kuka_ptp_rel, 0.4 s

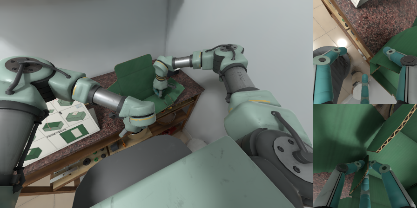R joints 91 42 -109 90 -115 80 106, 549 -260 859, 7 1 -100, -18 98 0, 0, tips 0 -9 146, 4 4 145, -5 4 145. L joints 98 -5 -111 122 -143 114 92, 370 -13 912, 40 23 -89, 91 -3 40, 97, tips 0 57 147, 49 -28 147, -49 -28 147. Torso joints 366. Base. Head -24 51. Camera 93 -33 1395, 57 -25 -78, -41 -91 0

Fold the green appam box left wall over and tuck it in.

R: PTP_REL {A1 -2.22, A2 0.72, A3 0.21, A4 1.19, A5 -2.39, A6 -2.93, A7 2.83}
R: GRIP(42.5)
L: PTP_REL {A1 -0.24, A2 -0.52, A3 -0.17, A4 -1.17, A5 0.20, A6 0.40, A7 0.29}
L: GRIP(97.9)
L: SET_thumb({thumb_x 0.0, thumb_y -0.9, thumb_z -1.1})
